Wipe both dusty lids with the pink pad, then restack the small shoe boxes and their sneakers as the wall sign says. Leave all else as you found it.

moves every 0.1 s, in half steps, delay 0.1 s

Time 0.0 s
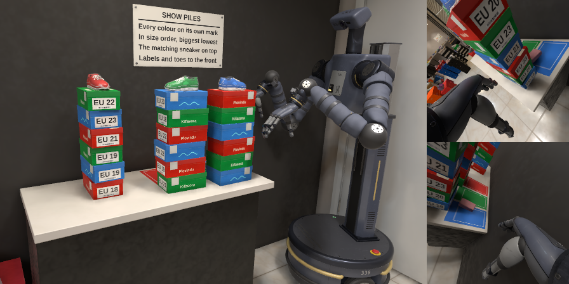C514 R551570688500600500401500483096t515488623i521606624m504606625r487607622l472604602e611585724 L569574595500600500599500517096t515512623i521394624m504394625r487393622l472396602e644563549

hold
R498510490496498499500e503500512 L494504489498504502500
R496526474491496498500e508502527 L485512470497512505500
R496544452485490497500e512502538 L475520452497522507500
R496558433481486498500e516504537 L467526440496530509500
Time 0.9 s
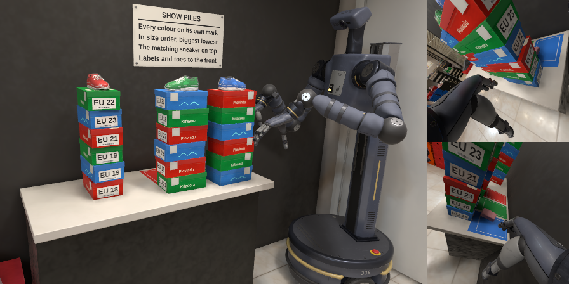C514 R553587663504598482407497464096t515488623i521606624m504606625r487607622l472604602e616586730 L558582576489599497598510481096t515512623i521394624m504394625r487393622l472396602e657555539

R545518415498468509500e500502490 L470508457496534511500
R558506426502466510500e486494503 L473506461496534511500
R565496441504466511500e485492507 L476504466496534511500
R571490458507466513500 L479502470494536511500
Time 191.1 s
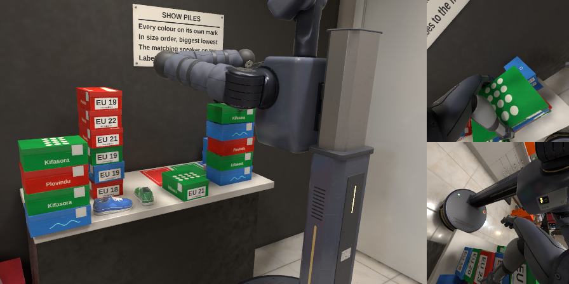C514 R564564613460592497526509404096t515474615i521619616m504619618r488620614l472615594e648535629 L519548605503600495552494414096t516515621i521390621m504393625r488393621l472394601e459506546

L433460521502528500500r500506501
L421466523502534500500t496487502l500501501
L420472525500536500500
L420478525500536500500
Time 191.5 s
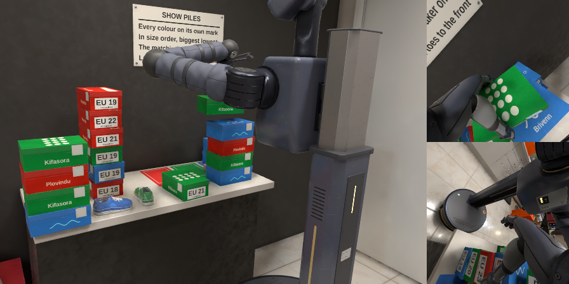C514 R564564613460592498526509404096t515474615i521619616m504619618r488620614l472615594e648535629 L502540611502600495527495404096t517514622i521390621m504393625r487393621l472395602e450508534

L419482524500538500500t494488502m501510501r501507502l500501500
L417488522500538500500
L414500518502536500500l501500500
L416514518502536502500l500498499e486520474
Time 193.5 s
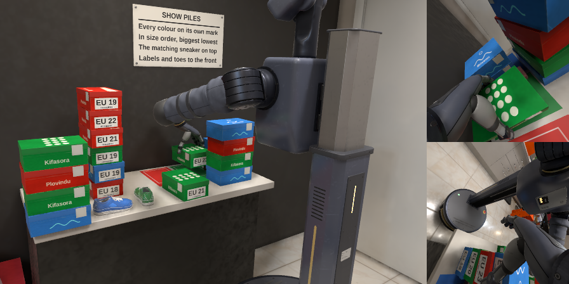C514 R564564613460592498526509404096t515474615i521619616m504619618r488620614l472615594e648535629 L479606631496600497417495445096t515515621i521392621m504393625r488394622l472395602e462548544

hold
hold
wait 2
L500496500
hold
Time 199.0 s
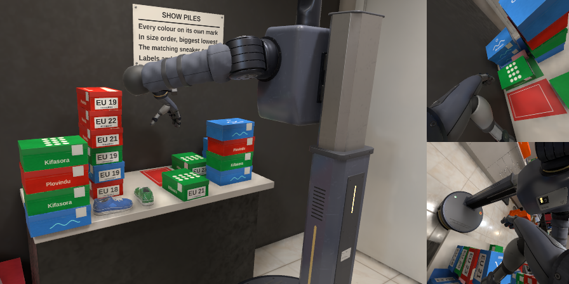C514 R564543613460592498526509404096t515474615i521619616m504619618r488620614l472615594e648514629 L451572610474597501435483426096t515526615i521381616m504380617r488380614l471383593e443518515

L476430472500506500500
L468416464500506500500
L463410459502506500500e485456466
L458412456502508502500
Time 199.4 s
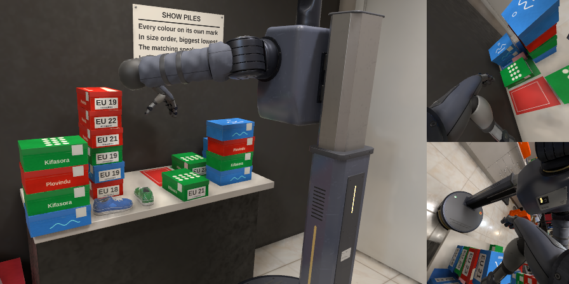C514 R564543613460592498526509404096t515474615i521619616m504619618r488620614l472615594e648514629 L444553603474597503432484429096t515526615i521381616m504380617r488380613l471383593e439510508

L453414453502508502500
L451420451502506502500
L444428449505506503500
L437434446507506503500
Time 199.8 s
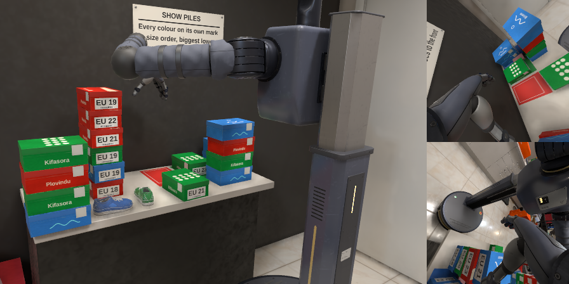C514 R564543613460592498526509404096t515474615i521619616m504619618r488620614l472615594e648514629 L433535592473596508428485432096t515526615i521381616m504380617r488380613l471383593e438504499

L432444441507506503500
L427452438509506504500
L423466437510506506500e499486455
L421478435510508506500e501490457
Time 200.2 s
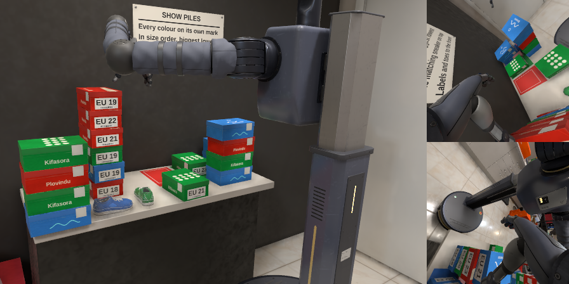C514 R564543613460592498526509404096t515474615i521619616m504619618r488620614l472615594e648514629 L419525580471594515426488434096t515526615i521381616m504380617r488380613l471383593e437501489

L419490436511508504500e502498463
L420500440511508504500e502500471
L434506451509508504500
L456508466507506503500
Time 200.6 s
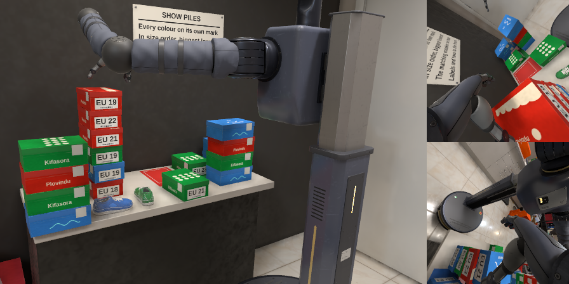C514 R564543613460592498526509404096t515474615i521619616m504619618r488620614l472615594e648514629 L401523567469592525422491438096t515526615i521381616m504380617r488380614l471383593e438501482

L478506482
hold
hold
hold
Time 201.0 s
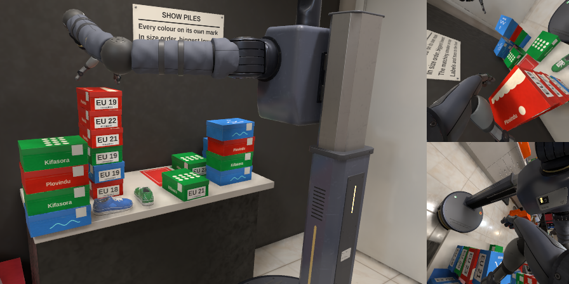C514 R564543613460592498526509404096t515474615i521619616m504619618r488620614l472615594e648514629 L397524563469591528421491440096t515526615i521381616m504380617r488380614l471383593e438501482

L500522500
L500544500t500498502i500504503m500505503r500503503l500504503
L500546500t500495503i500505503r500504503l500505504
L500538500i500505504m500505504r500505503
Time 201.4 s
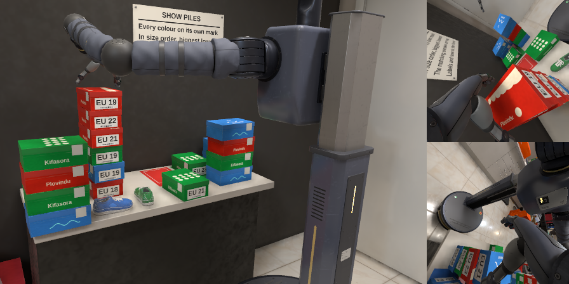C514 R564543613460592498526509404096t515474615i521619616m504619618r488620614l472615594e648514629 L397530564469591527421491440096t515525616i521383618m504383619r488382615l472386595e438504480

L502526500i500505503m500505503r500506503l500505504
L502516500t500498501i501506503m500505503r500505503l500506504
Lt500500501i501501500m500506503r500504503l500505504
L498506498t501502499m500505503r500504503l500505504
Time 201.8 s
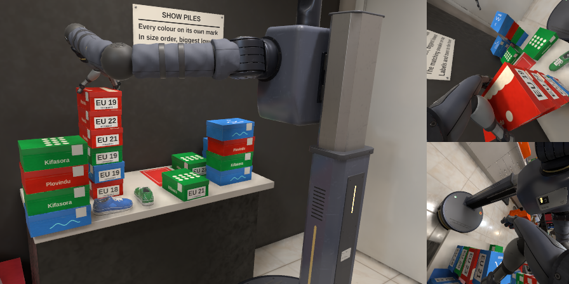C514 R564543613460591498526509404096t515474615i521619616m504619618r488620614l472615594e648514629 L397535564469591528421491440096t514522618i521388621m504389623r488388619l472392600e438505479

Lm500505502r500505502
Lm500506501r500506501l501504503
L500500500t500496502i500502501m500502500r500503501l500501501
Lt500488504i500506502m500503500r500502501
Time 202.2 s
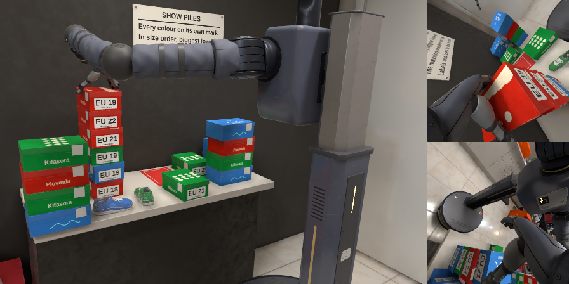C514 R564543613460592498526509404096t515474615i521619616m504619618r488620614l472615594e648514629 L397535564469591528421491440096t515524617i521387620m504394625r488394621l472397603e438505479

L500498500t500482506i500509503m500504501r500503501
L502492500i500509503m500507501
L508482500m500508501r500505501
L529472504t500489503m500509501
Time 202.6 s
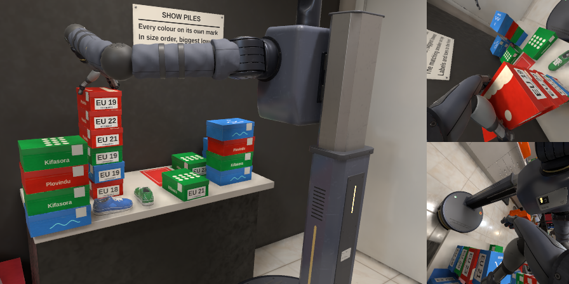C514 R564543613460592498526509404096t515474615i521619616m504619618r488620614l472615594e648514629 L397535563469591527421491440096t516516620i521390621m504393625r488393621l472397603e438505479

L556468504t497490502r500506502
L581472505t496490502
L597482506
L604494506
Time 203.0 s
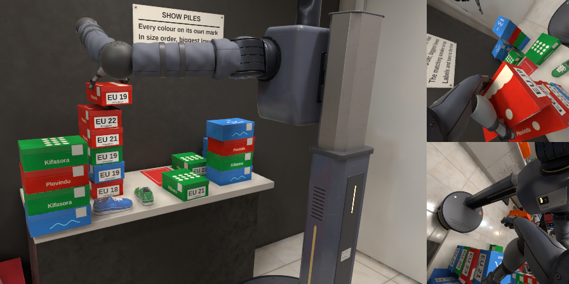C514 R564543613460592498526509404096t515474615i521619616m504619618r488620614l472615594e648514629 L411529565468591527421491440096t517516621i521390621m504393625r488394622l472397603e440504472

L602504507t495491502r500505501e507490468
L598520508
L591536507
L575560504
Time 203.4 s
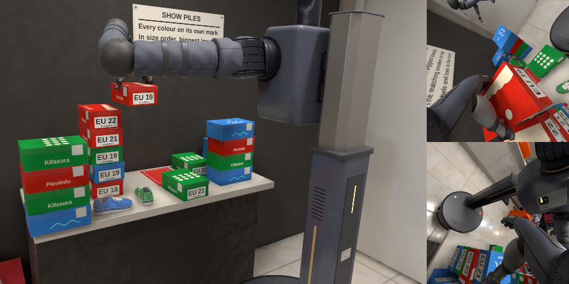C514 R564543613460592498526509404096t515474615i521619616m504619618r488620614l472615594e648514629 L433532566468591527421491440096t516517621i521390621m504393625r488393622l472397603e441503466

L560576503
L551586501t496491501m501509501
L549588502
L553588501
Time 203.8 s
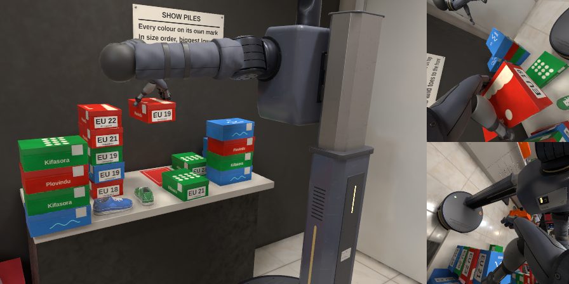C514 R564543613460592498526509404096t515474615i521619616m504619618r488620614l472615594e648514629 L447549567469591527421491439096t515516621i521390621m504393625r488393622l472397603e442507463

L555586500500500500500
L557584498500498500500
L559582498t496493502i500508503m500510502r501506502
L559582500
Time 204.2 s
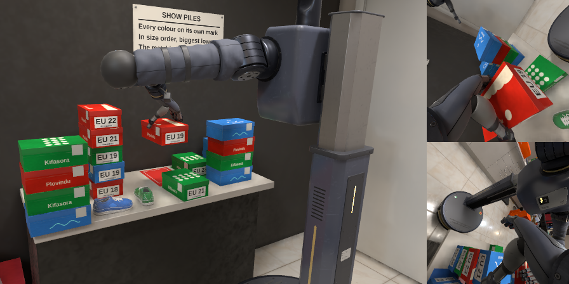C514 R564543613460592498526509404096t515474615i521619616m504619618r488620614l472615594e648514629 L460571567468591527422491439096t514516620i521390621m504393625r488394622l472397603e443512465

L559582500500498500500
L557582500e499534525
L553578499
L541562499502498500500t498491502i499506502m500509501r500504501
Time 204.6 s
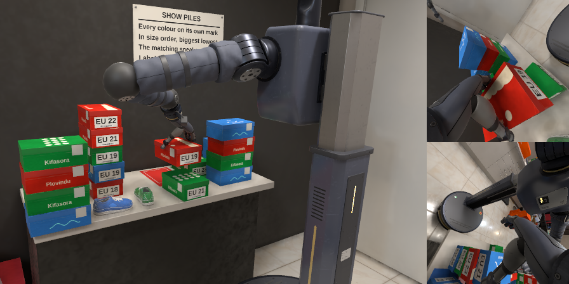C514 R564543613460592498526509404096t515474615i521619616m504619618r488620614l472615594e648514629 L472588567468591526422490438096t514518620i521391621m504394626r488394622l472397603e443520470

L526546498
L510524498
L502506500
L500498500
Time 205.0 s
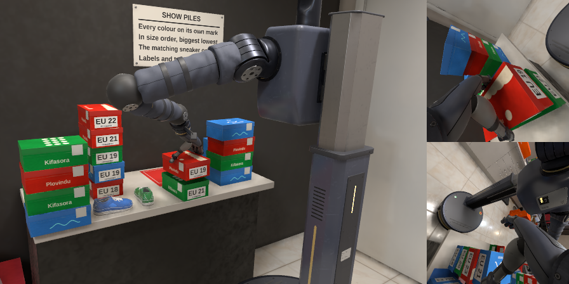C514 R564543613460592498526509404096t515474615i521619616m504619618r488620614l472615594e648514629 L476596567468591527423491437096t515517620i521390621m504394626r488394622l472397603e443524472

hold
hold
hold
L500508500500504500500
L498518500500506500500t497494501i500505502m500507501r500504501
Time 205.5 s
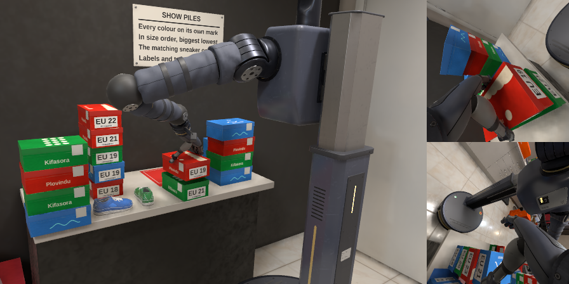C514 R564543613460592498526509404096t515474615i521619616m504619618r488620614l472615594e648514629 L476596567468591527422491437096t515517620i521390621m504394626r488394622l472397603e443524472

L500516500t499498501i500502501m500502501r500501500
L500508500t500501500i500499500m500499500r500499500l500499499
L500504500t500502499i500498499m500498499r500498499l500498498
L500504500t500502498i500497498m500497498r500496498l500496497
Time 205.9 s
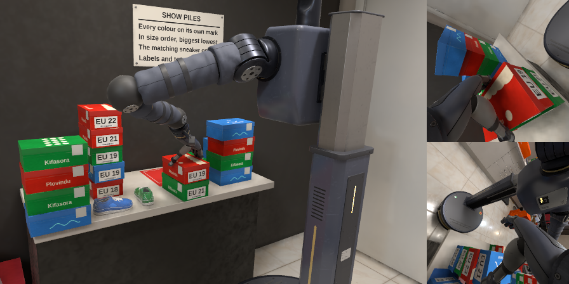C514 R564543613460592498526509404096t515474615i521619616m504619618r488620614l472615594e648514629 L476599567469591528421491439096t515520620i521388621m504392626r488393622l472397603e444525472

Lt500503498i500497497m500496497r500496497l500495497
Lt502506496i500492494m500489493r500490494l500491494
Lt498504497i500493495r500492495l500491493
Lt497501499i500497499r500493495
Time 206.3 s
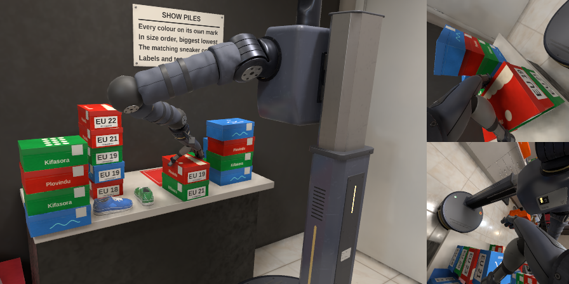C514 R564543613460592498526509404096t515474615i521619616m504619618r488620614l472615594e648514629 L476600567469591527421491439096t516525616i521382616m504384620r488385617l472388597e444525472

R498502498 L500496498t500499499m500498498
R478508494502494498500 L500476498t501500500m500500499
R455518491502486498500 L495452495500498500500
R428524489502480498500 L477440480500488502500
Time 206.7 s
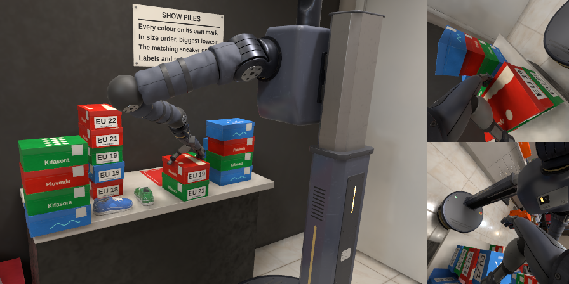C514 R561545612461592497530509405096t515474615i521619616m504619618r488620614l472615594e642516632 L476596567469591527421491439096t515525615i521381616m504380617r488381614l472386595e443523471

R409528487503478497500 L457438462500480502500
R401526485502478500500 L441448445500472502500
R401524485500480502500e390514511 L431460435503466503500
R402524484499482504500 L428468434503464503500
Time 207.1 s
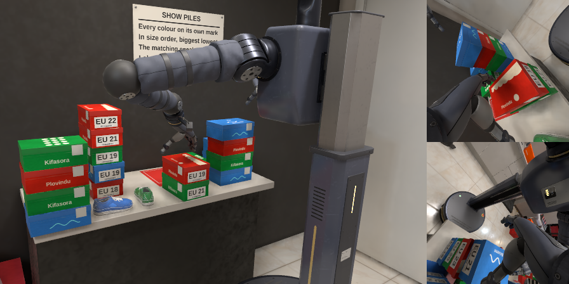C514 R540551609463592491545509411096t515474615i521619616m504619618r488620614l472615594e616521636 L465584557463590522433490426096t515526615i521381616m504381617r488380613l472386595e446510456

R406524483499486504500 L430470433503462503500
R425522485499490504500 L429468435503462503500
R448516487497492505500 L429466435501464504500
R476508493 L431462435501464504500
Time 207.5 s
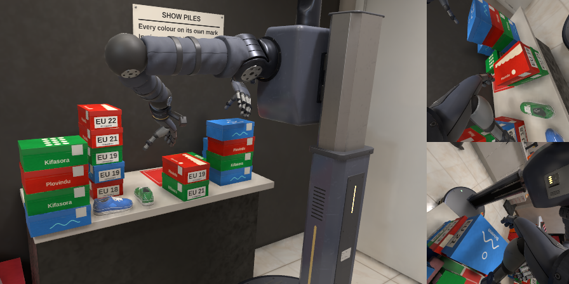C514 R522556605462591486554509416096t515474615i521619616m504619618r488620614l472615594e598524634 L449577542455589512458491410096t515526615i521381616m504381617r488380613l472386595e454496442

L433460437503462505500e545454452
R502500500 L434456439501462506500e544462458
L430454441501464506500e541468465
L426454442501464506500
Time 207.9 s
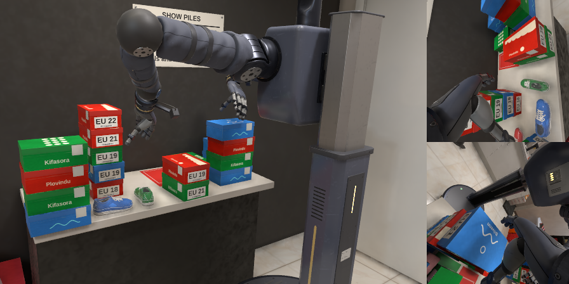C514 R520557604461591485554509417096t515474615i521619616m504619618r488620614l472615594e598524634 L432566526450587498489492401096t515526615i521381616m504381617r488380613l472386595e464487432

L424454443499462506500
L425454445499462506500
L423456447499464504500
L421458447497464505500
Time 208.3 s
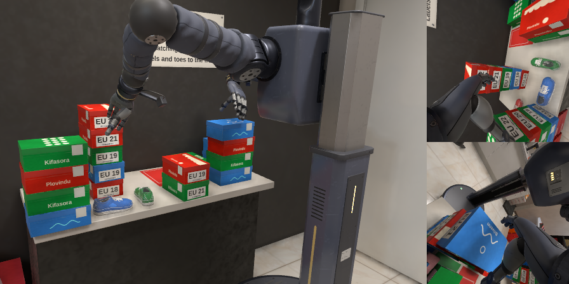C514 R520557604461591485554509417096t515474615i521619616m504619618r488620614l472615594e598524634 L417557514449585486514492401096t515526615i521381616m504381617r488380613l472386595e470482428

L417458448497464505500e502502500
L416460451497462503500e494510501
L420462454497464503500
L435470463497472503500
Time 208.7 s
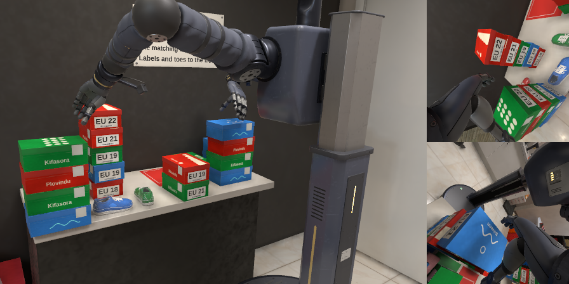C514 R520557604461591485554509417096t515474615i521619616m504619618r488620614l472615594e598524634 L399548502454583470542490410096t515526615i521381616m504381617r488380613l472386595e469483429

L453480473497480503500
L477490487498490500500
hold
hold
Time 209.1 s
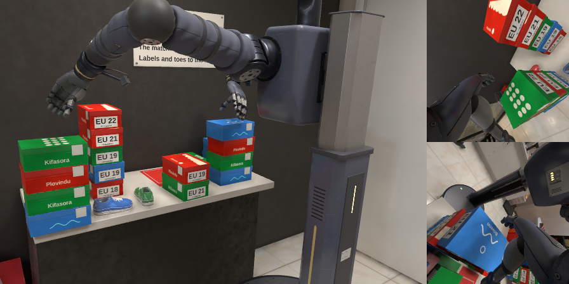C514 R520557604461591485554509417096t515474615i521619616m504619618r488620614l472615594e598524634 L390544497458583463553489416096t515526615i521381616m504381617r488380613l472386595e467484430

hold
R500522500
R500542500t500502502i500495503m500496503r500495503l500496503
R500546502t500505503i500494504m500495503l500495504
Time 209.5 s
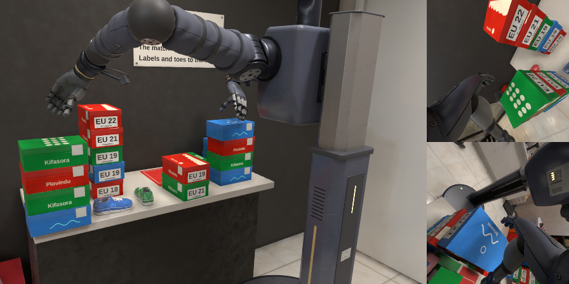C514 R520561604461591485554509417096t515475615i521618617m504618618r488619614l472614595e598527633 L390544497458583463553489416096t515526615i521381616m504381617r488380613l472386595e467484430

R502538502m500495504r500495503l500495504
R502528500t500504502i500495503m500495503r500496503l499492505
R500518500i500499500m500495503r500496503l499493505
R498508500t500502501m500494503r500495503
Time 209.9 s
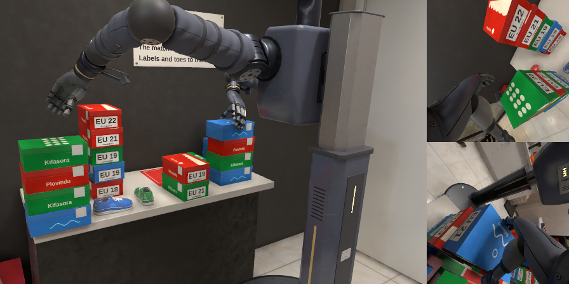C514 R520568604461591485554509417096t515479618i521613620m504611623r488613619l472602603e599530632 L390544497457583463553489416096t515526615i521381616m504381617r488380613l472386595e467484430

Rt501497499m500494503r500494503l500496502
Ri500501500m500494502r500494502l500498501
Rt500505502i500499501m500499500r500497501l500504498
Rt500514505i500495502m500497500
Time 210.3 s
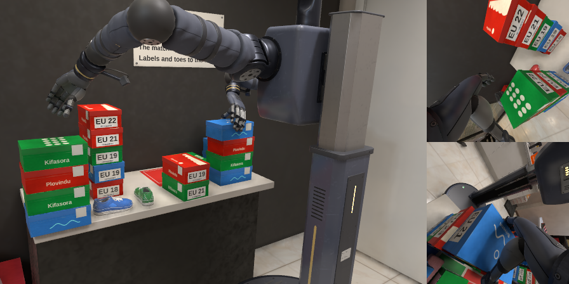C514 R520568604461591485554509417096t515477618i521614619m504607625r488607621l472599605e599530632 L390544497457583463553489416096t515526615i521381616m504381617r488380613l472386595e467484430

Rt500520506i500491503m500495500r500498501
Rt500516504i500491503m500492501r500496501
Rt500513503m500491501r500494502
R502500500
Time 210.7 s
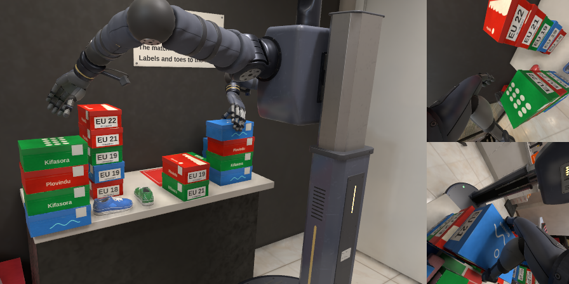C514 R520568604461591485554510417096t515485621i521612620m504609624r488608621l472604602e599530632 L390544497457583463553489416096t515526615i521381616m504381617r488380613l472386595e467484430

R502492500
R500482500498504498500t500511502r500493502e501486506
R498478502498512498500
R497478505500520500500t496510502 L500498498
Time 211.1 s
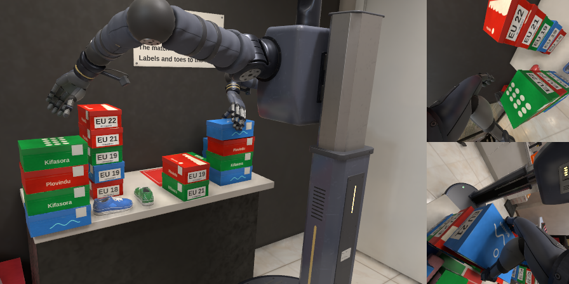C514 R520566605461591486552509415096t517486621i521612620m504608624r488608621l472604602e600528633 L390544497458583463553489416096t515526615i521381616m504381617r488380613l472386595e467484430

R493484508500530500500
R492490512500536500500
R493496516500536500500
R492498520500536500500t495510501m501490501
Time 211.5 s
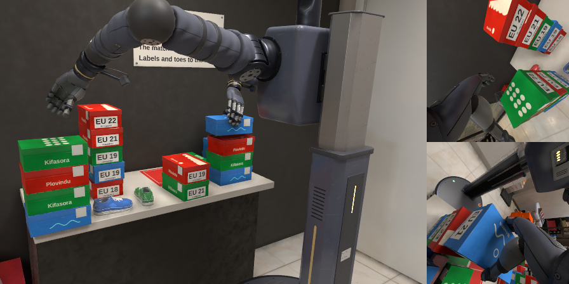C514 R518563608459591497528509404096t517485621i521611620m504608624r488608621l472604602e604528634 L390544497458583463553489416096t515526615i521381616m504381617r488380613l472386595e467484430

R489498525500538500500
R487496534500538502500
R487492544500536502500
R487488554500536500500
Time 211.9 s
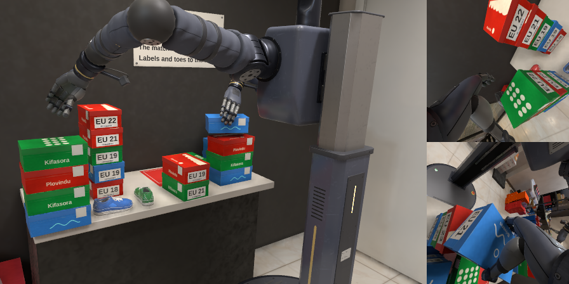C514 R515563614459591507503509400096t516486621i521612620m504608624r488608621l472604602e608528634 L390544497458583463553489416096t515526615i521381616m504381617r488380613l472386595e467484430

R486484566500538500500t495508502i501493503r501493502e510484506
R483484575500538500500e508480507
R484486579500538500500
R486490579500536502500t497509502i500494502m500490502
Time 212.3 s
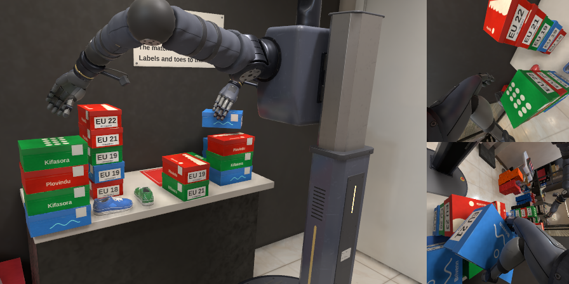C514 R512560630463591518474509404096t514484621i521611621m505608624r488607622l472604602e609524635 L390544497457583463553489416096t515526615i521381616m504381617r488380613l472386595e467484430

R489498574502536502500
R493506565502538500500
R499514551500538500500t498509502r500493502
R503524540500536500500
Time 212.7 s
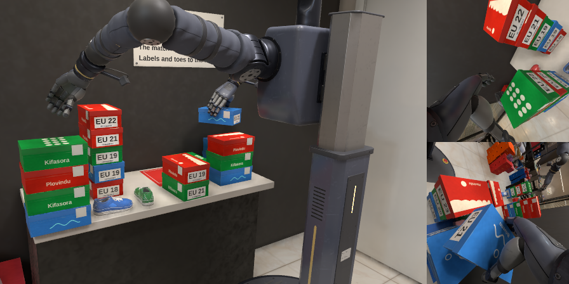C514 R510561647471591529444509417096t514484621i521610621m505608625r488607622l472604602e610524635 L390544497458583463553489416096t515526615i521381616m504381617r488380613l472386595e467484430

R507534531502536500500
R509542523502538502500
R511550514500538502500
R512554508500534500500e523516493
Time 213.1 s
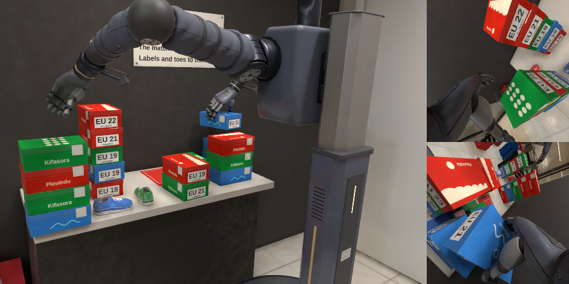C514 R512570653481591537423509437096t515484621i521610621m504608625r488607622l472604602e614528634 L390544497458583463553489416096t515526615i521381616m504381617r488380613l472386595e467484430

R509552504500526500500e515514495
R506544501500518500500t498510502
R506526499
hold
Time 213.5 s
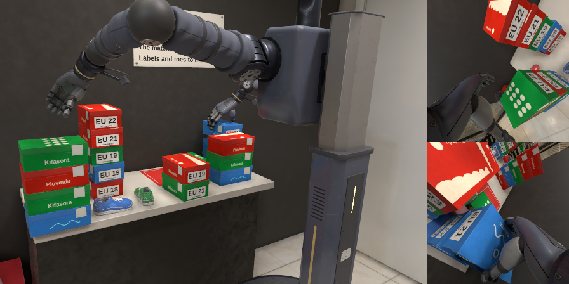C514 R514580654487591539415509449096t516484621i521611620m504608625r488607622l472604602e617531633 L390544497458583463553489416096t515526615i521381616m504381617r488380613l472386595e467484430

hold
hold
R502508502
R503516503t498507501i500496501m500492501r500494501
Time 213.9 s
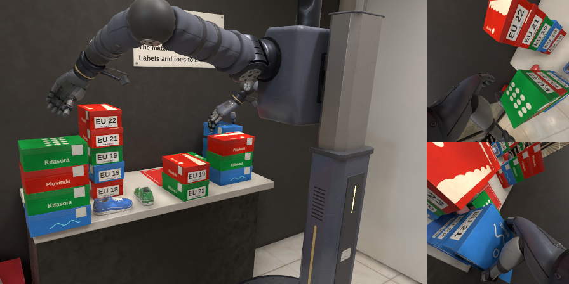C514 R514581654486591539415509449096t516484621i521611620m504608625r488607622l472604602e617531633 L390544497458583463553489416096t515526615i521381616m504381617r488380613l472386595e467484430

R502514502500498500500t499502501i500499501m500497501r500498501
R500508500t500499500i500501500m500501500r500501500l500501499
R500504500t499498499i500502499m500502499r500502499l500502498
R500502498t499498499i500502498m500503498r500504498l500504497
